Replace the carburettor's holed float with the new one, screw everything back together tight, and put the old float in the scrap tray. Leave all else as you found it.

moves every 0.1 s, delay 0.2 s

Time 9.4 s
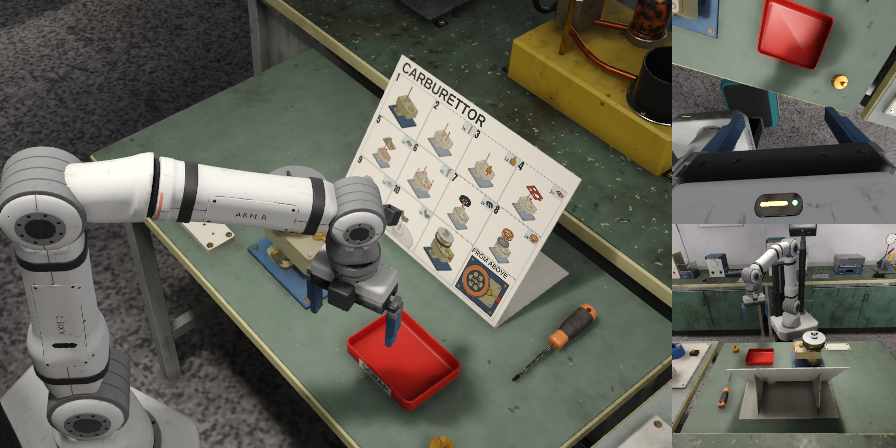C547 R507764453501600500587499451110e416689440

hold
B502500495
B507500484
B513500465
R501501500 B519499445
R500500499 B525498425
R501500499 B529498410
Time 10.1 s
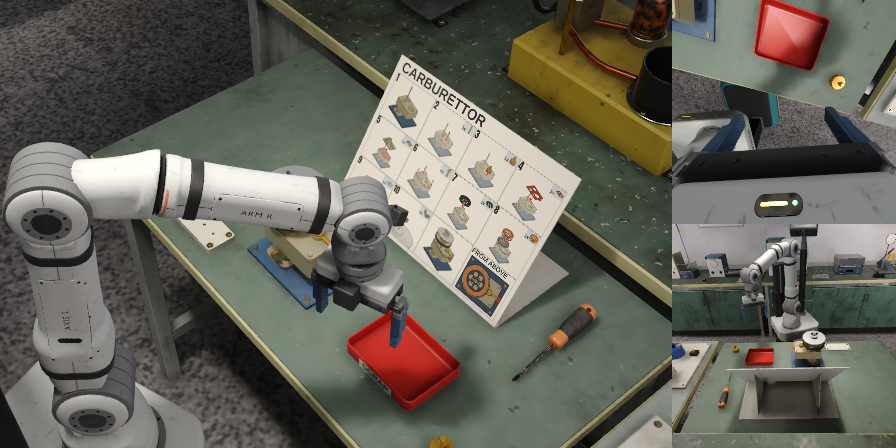C547 R509764453501600500586499448110e417689442

B530498402
R500500499 B530497395
B529496395
B525496405
B520496421
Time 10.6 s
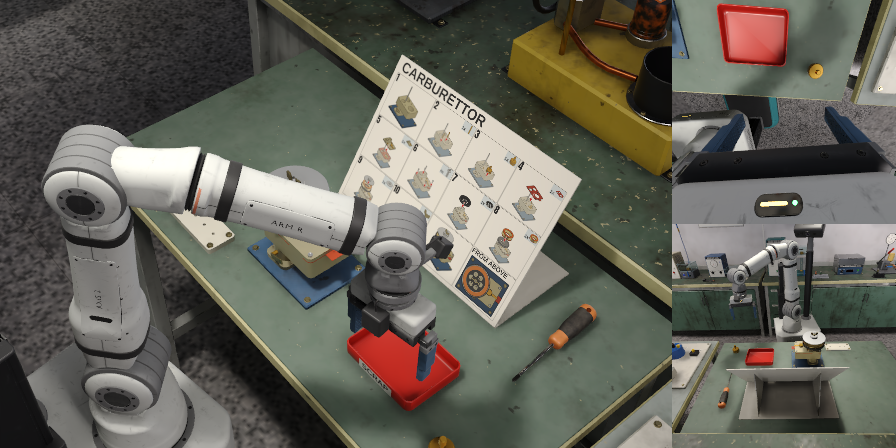C547 R520764440501600500572499431110e428689450

B514495442
R500500500 B506494463
R499500501
R499499501
R501500502
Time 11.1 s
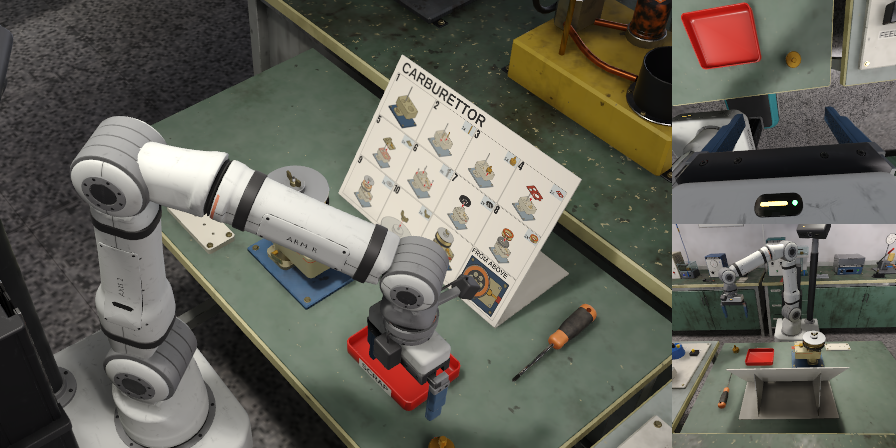C547 R524764428501600500559499420110e436689454

hold
hold
hold
hold
R495490513500500500460 B500500500
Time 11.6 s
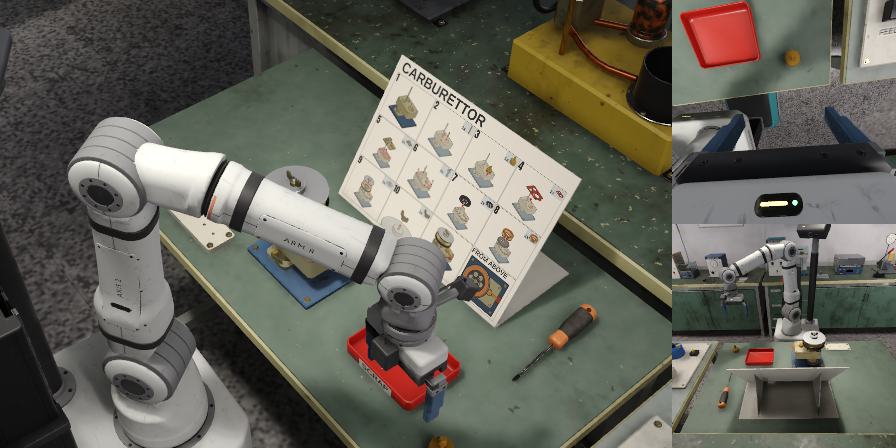C547 R523764427501600500559499419110e435689453

R490481527500500500460
R484478542500499500460
R482483548500499500460
R481487552500499500460
R479490554500500500467
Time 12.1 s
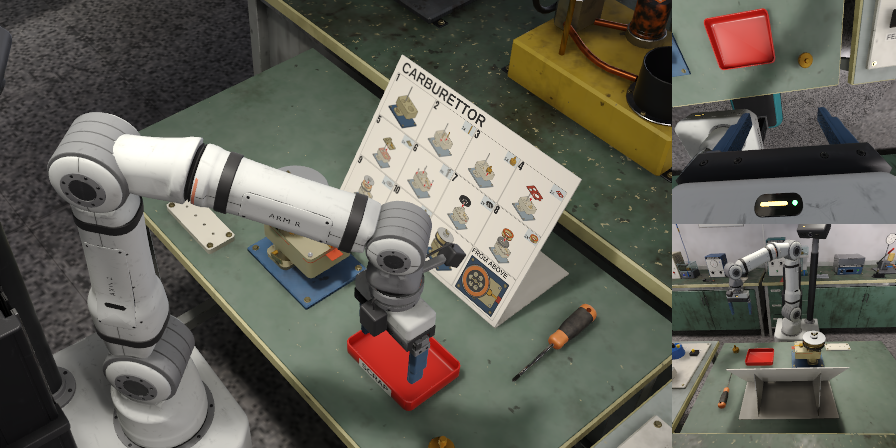C547 R519758439501600500559499420086e429689455

R480493555
R480495555
R480496555501499501500
R479496555
R479498555
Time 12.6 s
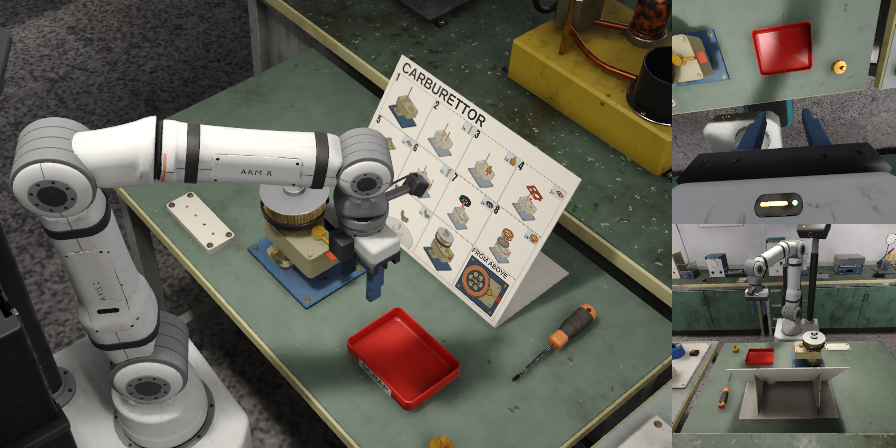C547 R508754466501600499560498420049e416689454

R479499555501499500500
R480500555
R480501555
R480502555
R480503556
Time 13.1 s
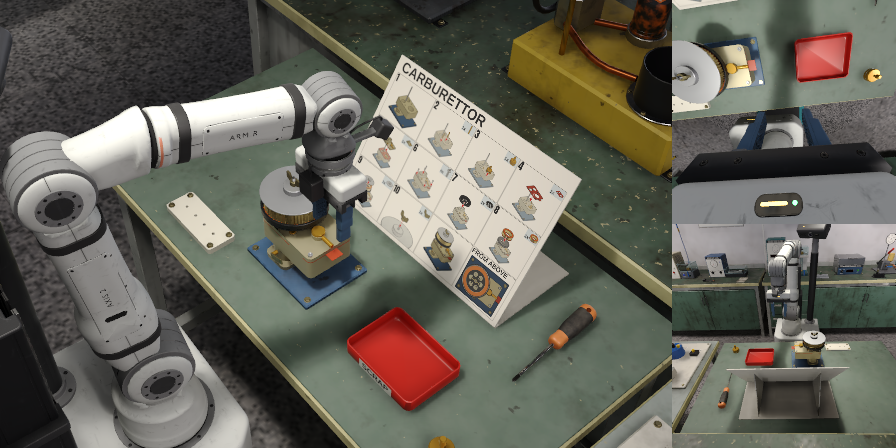C547 R497753493501600499561499421049e415690448

R480505556500499501500
R480507555
R480511554
R481514552
R485518543
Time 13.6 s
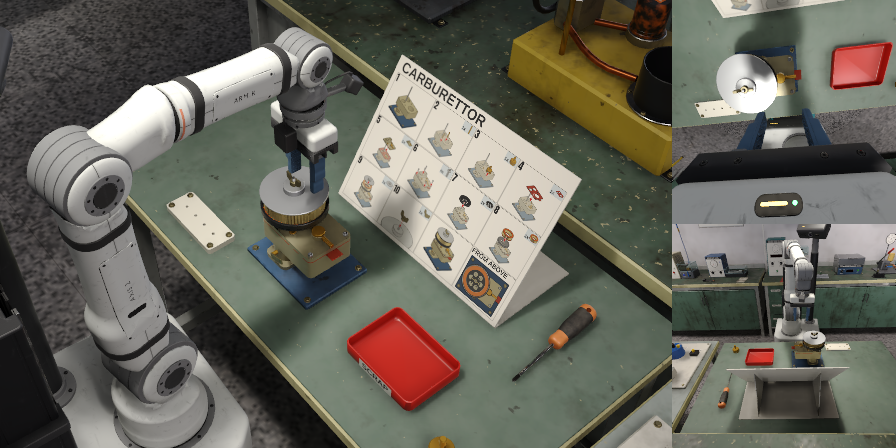C547 R486755520500600499561499421049e424689450

R489518531
R494512516
hold
R500501501
hold
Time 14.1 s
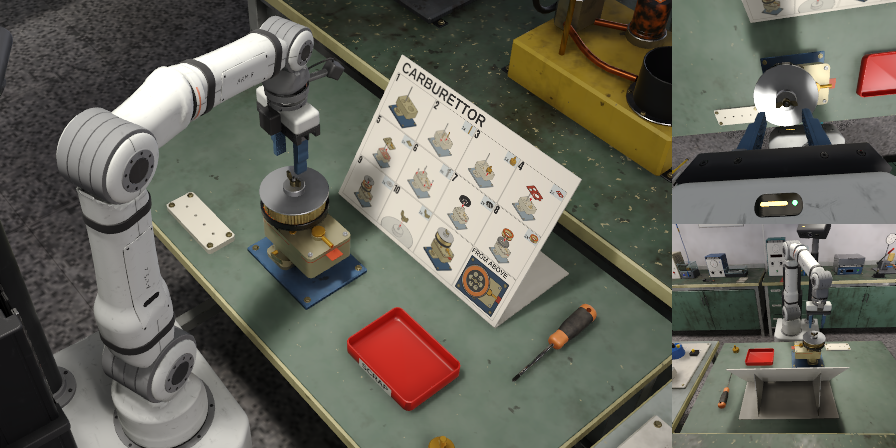C547 R480762536500600499561499421049e431689458

hold
R494511490501499500500
R491523479501498500500
R502526470
R519521471
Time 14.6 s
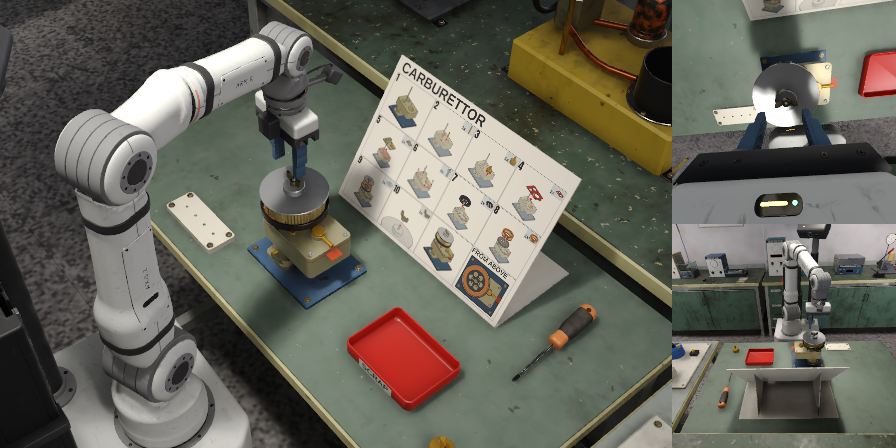C547 R479765533500600500562500422049e431689457

R530513483
R529505498
R524500514
R518500523
R505500526
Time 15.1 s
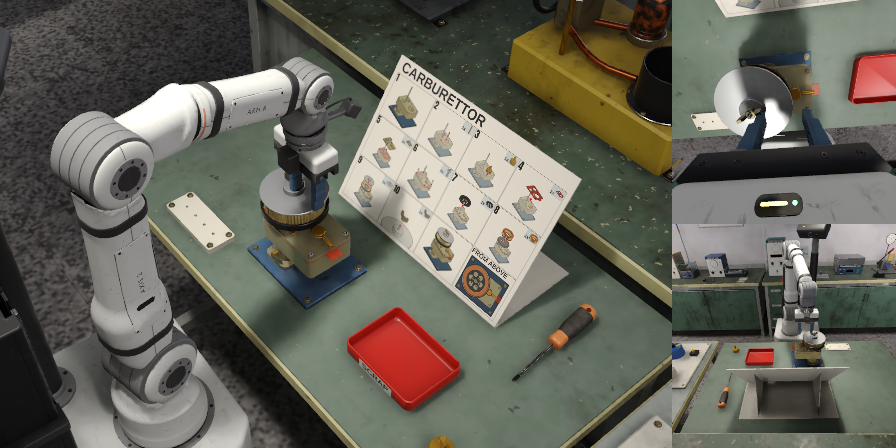C547 R488772525500600500563501422049e430689456

R491500522
R479499511
R474499500
R475499486
R482499478
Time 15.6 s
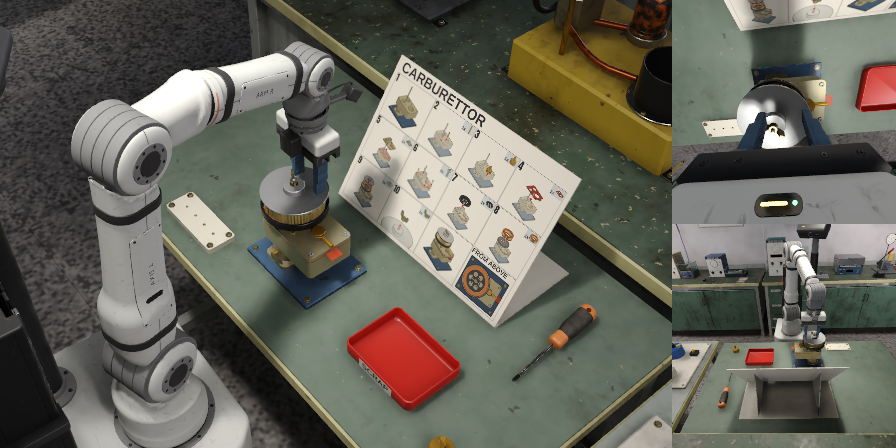C547 R487773534500600500563500422048e435689462

R496500475
R509500478
R521500489
R527500500
R526500514
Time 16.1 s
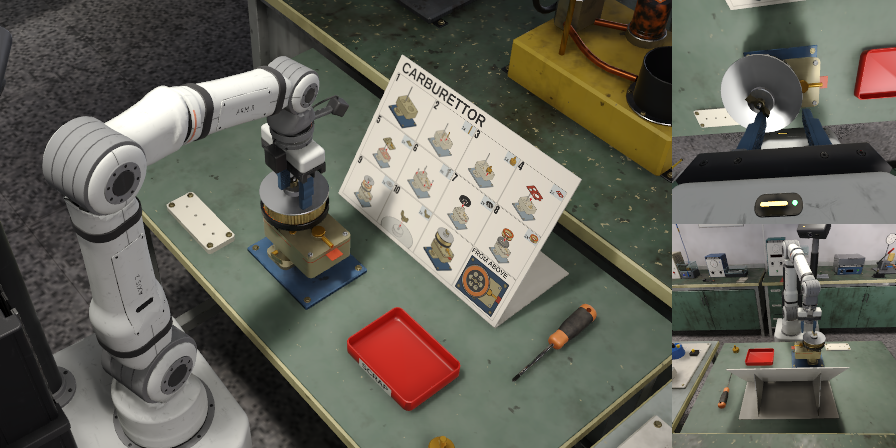C547 R483772525500600501563501422049e428689454

R518500522
R504500525
R491500522
R479500511500500500500
R474500500
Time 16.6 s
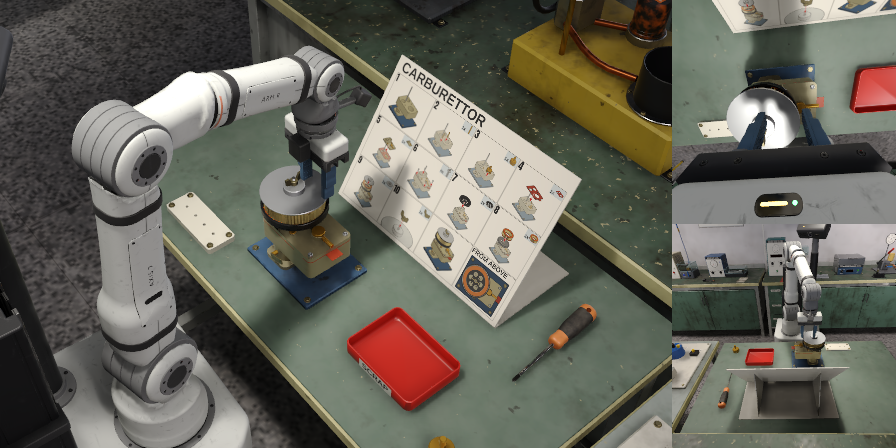C547 R491772533500600500563500422048e435689462

R475500485
R482500477
R496499475
R510499478
R521500489
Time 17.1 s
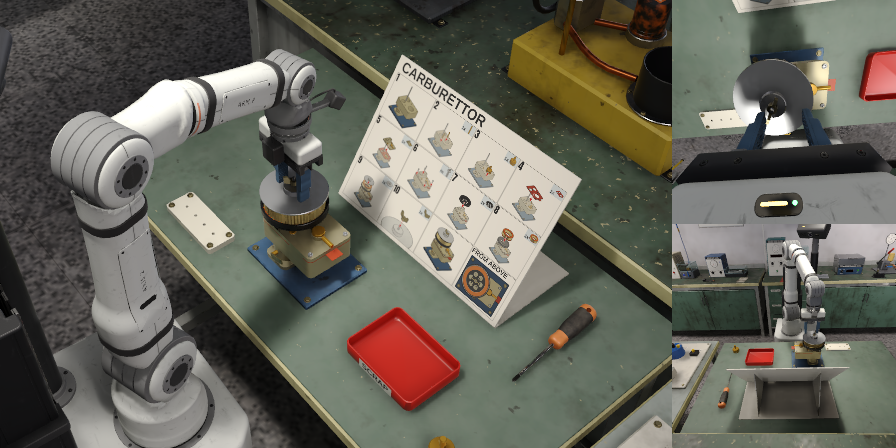C547 R481772529500600500563500422049e430689456

R527500500
R525500514
R518500523
R504500525
R491500522
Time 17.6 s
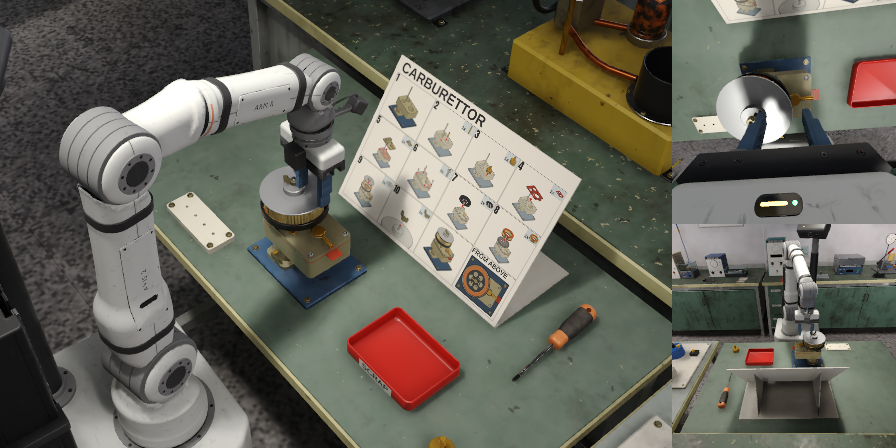C547 R491772528499600500563500422048e432689459

R479500511
R474500500
R475500485
R482500477
R496500475
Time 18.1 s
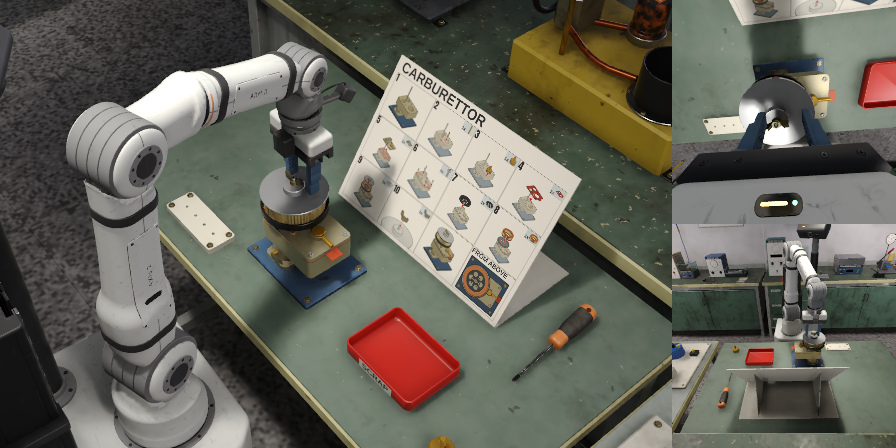C547 R484772534500600500563500422048e433689461

R509499479
R521500489
R527500500
R525500514
R518500523
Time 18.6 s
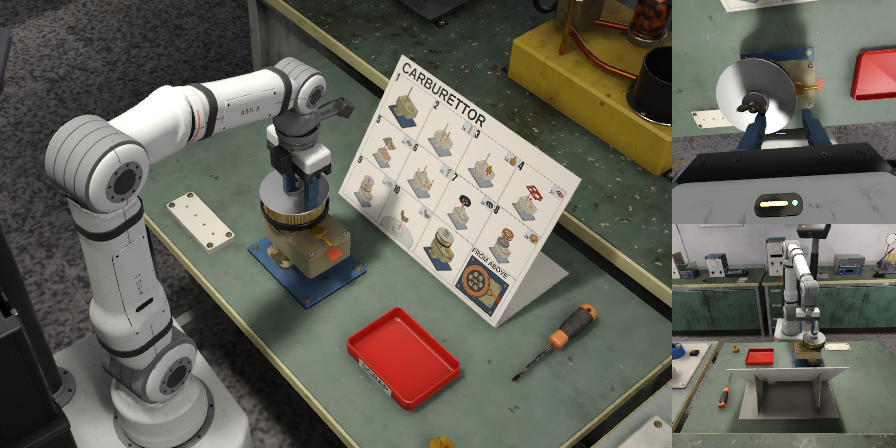C547 R486772525500600500563500422049e429689455

R504500525
R491500521
R479500511
R474500500
R475500486
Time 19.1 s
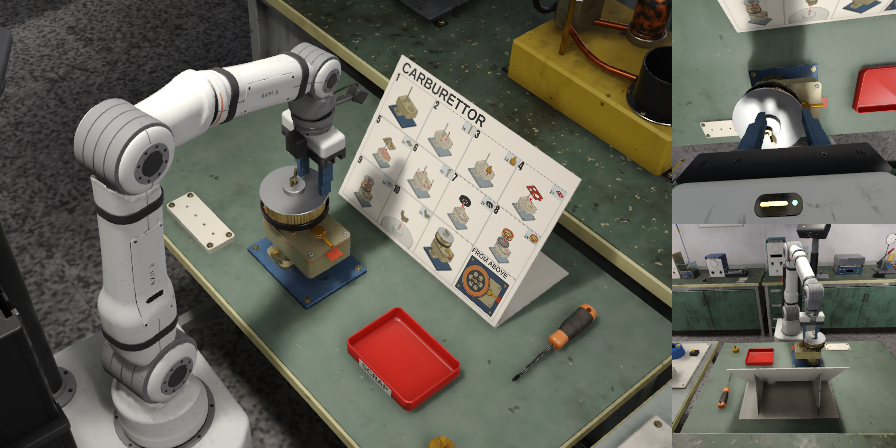C547 R489772534500600500563500422048e435689463

R482499477
R495499474
R509499478
R521500489
R527500500
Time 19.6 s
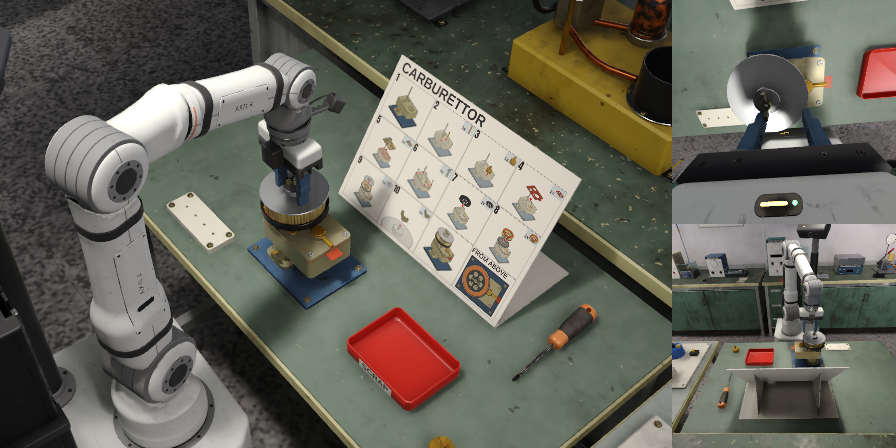C547 R482772526500600501563500422049e429689455

R526501514
R517501523
R502500528
R489499527
R476500515
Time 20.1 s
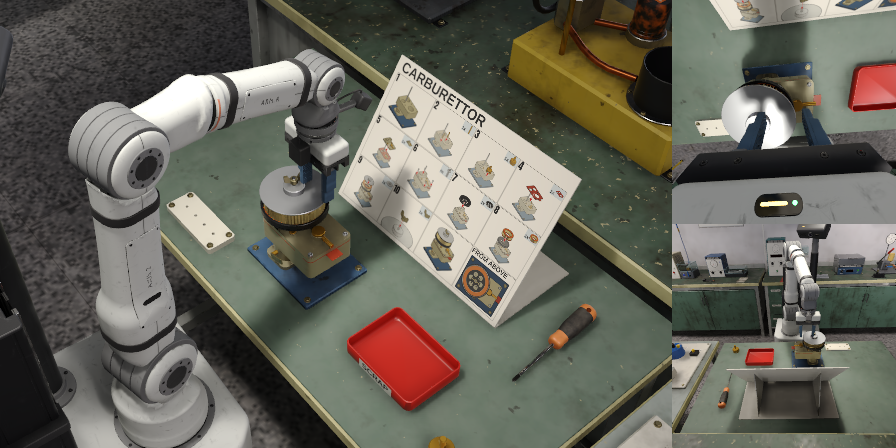C547 R492772531499600500563500422049e434689461

R471500502
R479499495
hold
hold
hold
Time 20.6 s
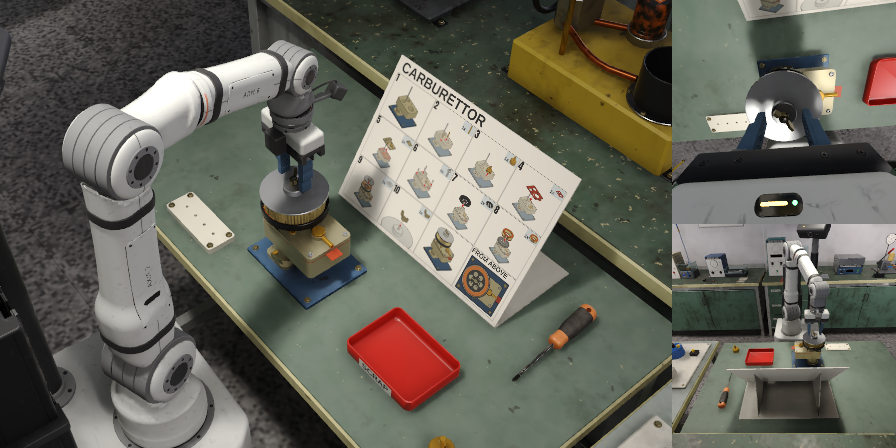C547 R482772535500600500563500422049e433689461

hold
R500501500500512500500
R500502500500523500500
R499502500500530500500
R499501500500530500500
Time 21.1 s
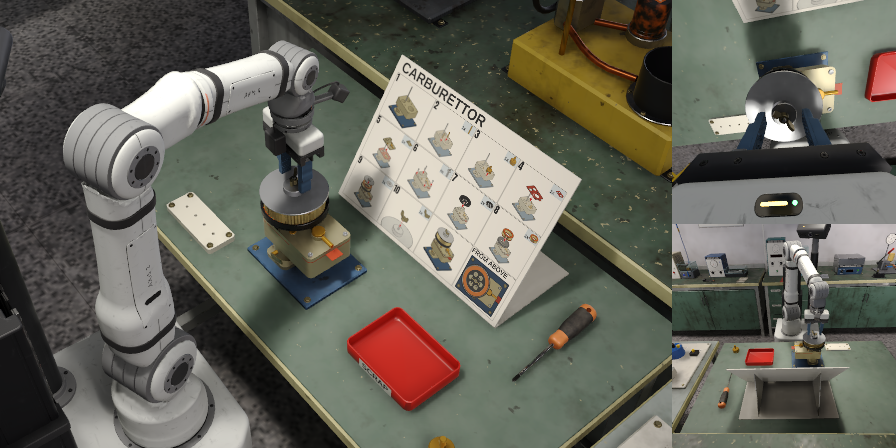C547 R482773535500600500555500416049e433689460

R500501500500530500500
R500501500500530500500
R500501500499531500500
R500500500499529499500
R500497500500521499500
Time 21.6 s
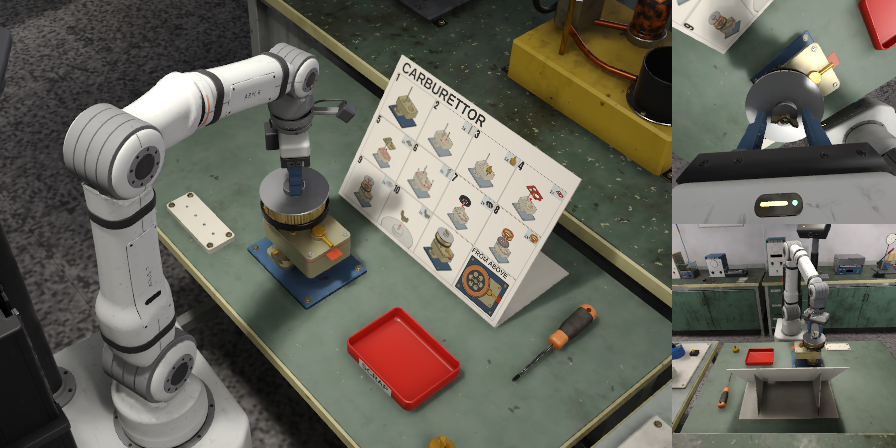C547 R482773535499600500506500400049e433689461

R500494499500511500460
R500494499500504500460
R500498500500501500460
R500500500500500500460
R500500501500500500464
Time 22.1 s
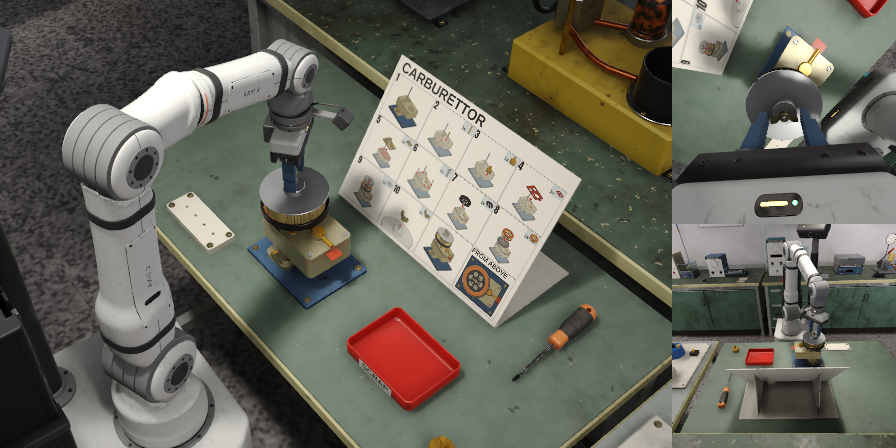C547 R482772535500600500480500402039e433689460

hold
hold
hold
R500495501
R500489501
R500484501
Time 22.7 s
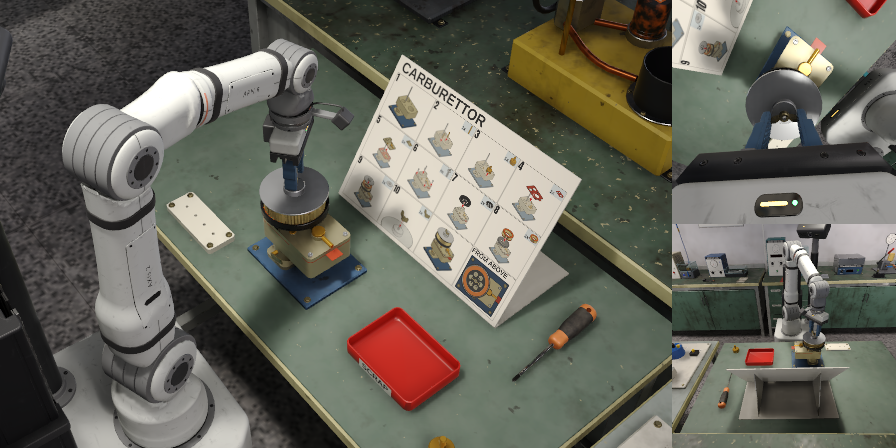C547 R482772535500600499480499402034e433689460

R502483500
R513483495
R527485490
R538499486
R544515484500500500500
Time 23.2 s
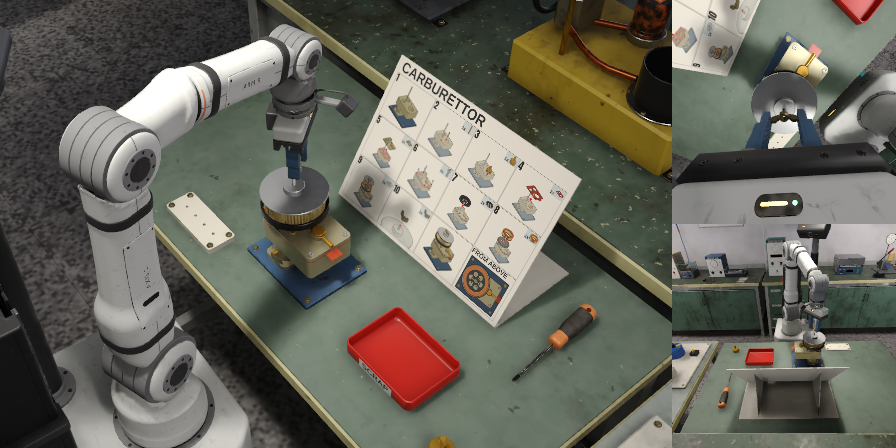C547 R485764534500600500480500402034e432689459

R544528484
R542534484
R539539485
R537542486
R534544487
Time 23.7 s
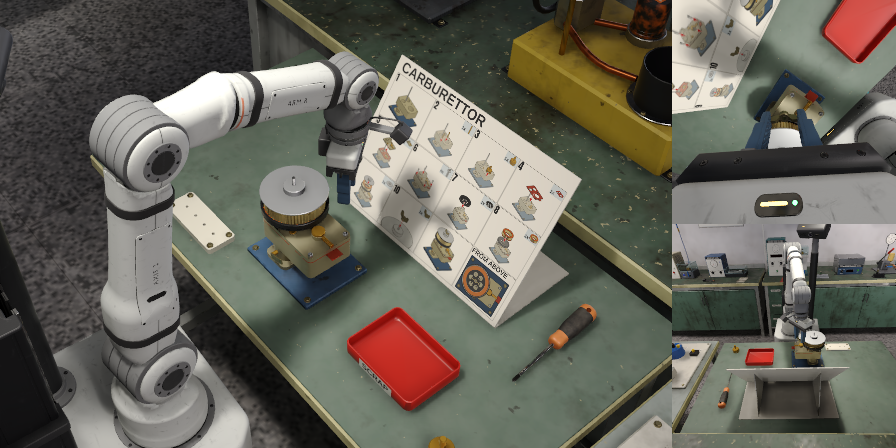C547 R506774527499600500480500402034e440690465

R531546488
R527548489
R523550491
R517550494
R512548495
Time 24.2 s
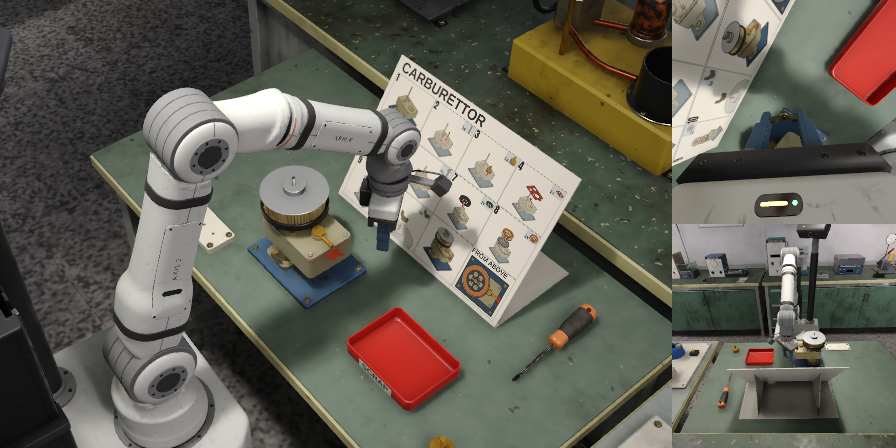C547 R522797521499600500480500402034e454693473

R506538497
R502527499
R500515500
R500508500500500500510
hold
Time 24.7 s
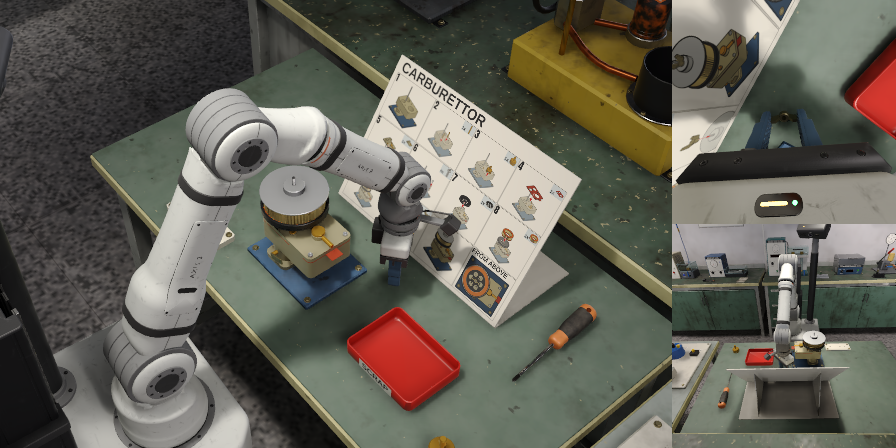C547 R526816519500600500480500402034e466699479

hold
hold
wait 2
R500492500
R500482501501499500510
R498466505501493500500
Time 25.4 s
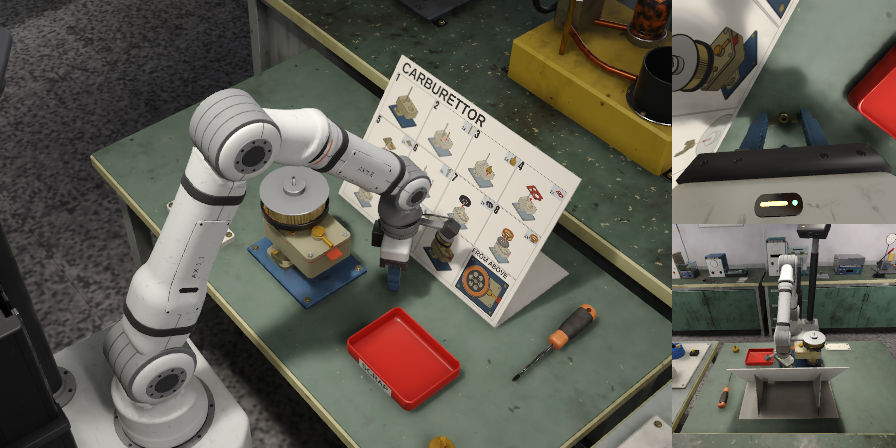C547 R527817519500600500480500402044e467699480

R494456510500486500500
R489451518500481500500
R484452523500480500500
R479455526500480500500
R473458527500480500500
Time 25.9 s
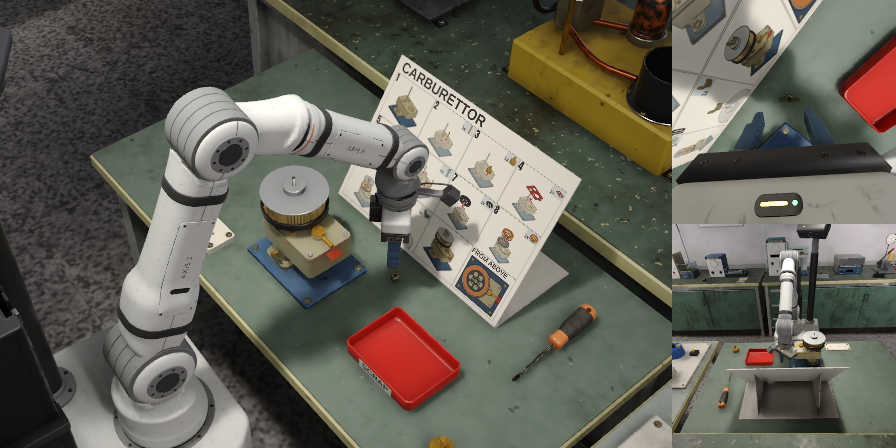C547 R524801523500600500496500400054e459695476

R467461525500480501500
R463464522500480501500
R457468517500480501500
R453472512500480500500
R449478504500480500500
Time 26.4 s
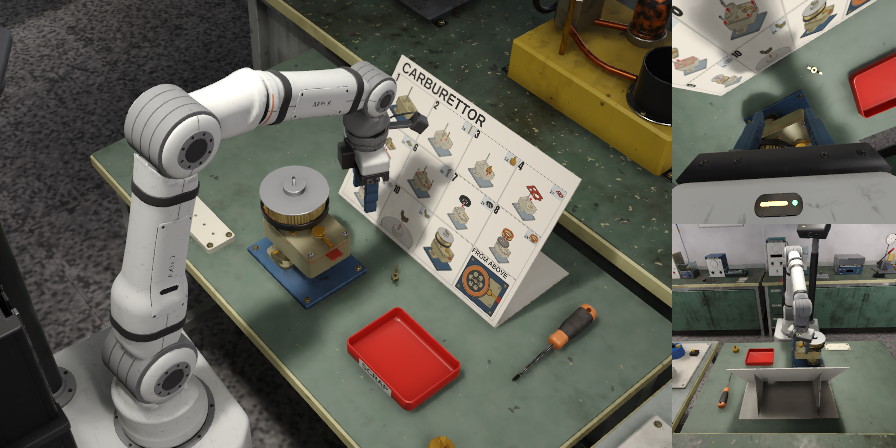C547 R510780535500600500530500405054e447692473

R449485497500481501500
R457497493500485501500
R469506492500490501500
R484508494
hold
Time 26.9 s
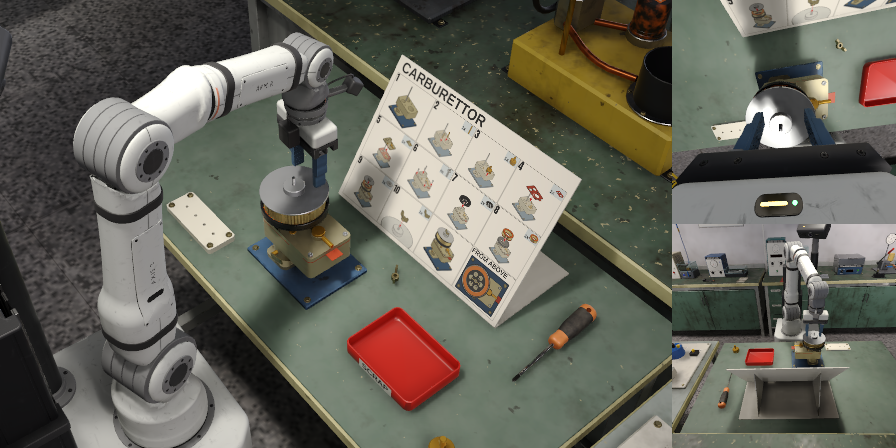C547 R486770537500600500559500419054e434689463

hold
R500500500
hold
R499502500
R500507500
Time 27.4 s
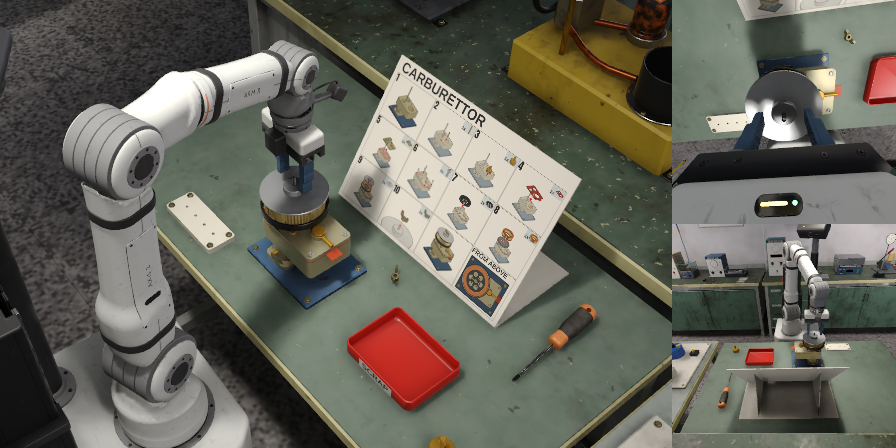C547 R482772535500600500562500422054e433689460

R500511500
R500511500
R500508500
hold
hold
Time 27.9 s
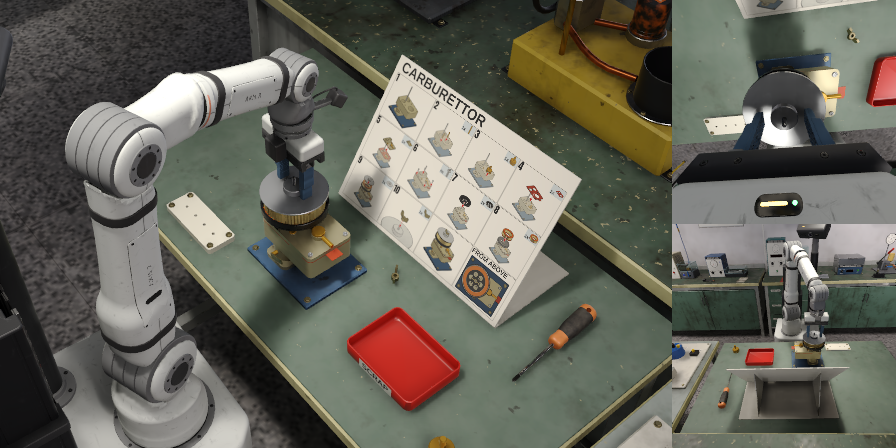C547 R482776535500600500562500422054e433689461

hold
R500500500500500500460
R500500500500500500460
R500500500500500500460
R500500500500500500460
R500500500500500500461
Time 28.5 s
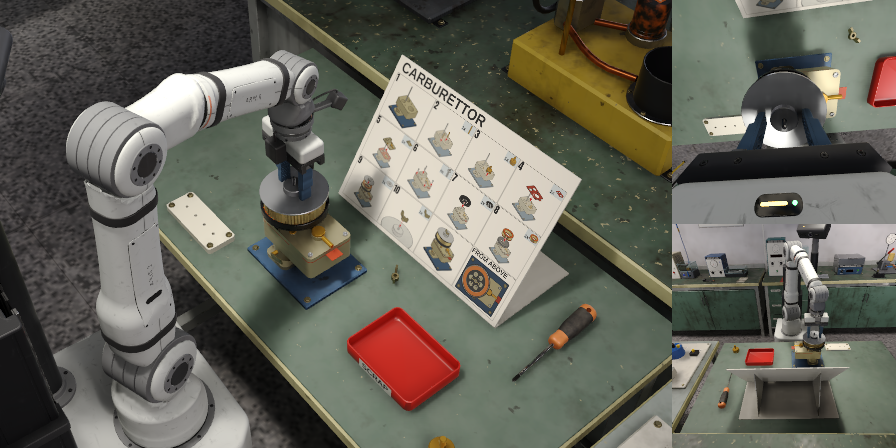C547 R482777535500600500562500422044e433689461

hold
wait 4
R500490500
R500479500
R500471500
R500471503
